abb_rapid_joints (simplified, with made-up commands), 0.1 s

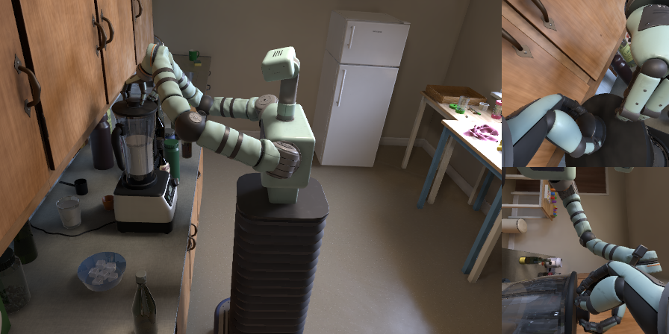R joints 69 38 -12 88 134 -90 -42, 489 -63 519, 47 61 -64, -49 78 39, 3, tips 11 32 104, 18 47 105, 4 47 105. L joints 107 32 -52 68 110 -109 72, 532 -10 523, 3 1 -100, -92 38 -3, 33, tips 13 -18 104, 18 -63 105, 3 -65 105. Torso joints 412. Base. Camera 212 1310 1036, -7 -86 -50, -100 4 7
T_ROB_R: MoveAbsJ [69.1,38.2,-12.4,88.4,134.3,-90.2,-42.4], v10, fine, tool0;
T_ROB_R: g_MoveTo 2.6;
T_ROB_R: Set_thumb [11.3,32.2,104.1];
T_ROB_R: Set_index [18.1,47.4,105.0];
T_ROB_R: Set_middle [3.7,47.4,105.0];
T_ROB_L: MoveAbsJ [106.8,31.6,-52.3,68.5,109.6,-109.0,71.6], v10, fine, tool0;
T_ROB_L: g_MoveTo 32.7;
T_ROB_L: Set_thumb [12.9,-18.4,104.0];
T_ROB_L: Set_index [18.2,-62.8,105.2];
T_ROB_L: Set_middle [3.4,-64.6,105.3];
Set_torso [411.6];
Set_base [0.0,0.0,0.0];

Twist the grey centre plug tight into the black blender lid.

T_ROB_R: MoveAbsJ [68.9,38.0,-12.6,88.4,134.1,-90.1,-42.5], v20, fine, tool0;
T_ROB_R: g_MoveTo 9.7;
T_ROB_R: Set_thumb [19.4,25.3,105.9];
T_ROB_R: Set_index [17.9,46.8,105.3];
T_ROB_R: Set_middle [3.7,47.6,105.1];
T_ROB_L: MoveAbsJ [101.8,30.8,-43.2,64.9,114.3,-105.9,44.3], v400, fine, tool0;
T_ROB_L: g_MoveTo 18.0;
T_ROB_L: Set_thumb [13.5,-35.4,99.5];
T_ROB_L: Set_index [17.1,-49.3,102.2];
T_ROB_L: Set_middle [4.4,-56.1,103.3];
Set_base [0.0,-0.1,0.0];
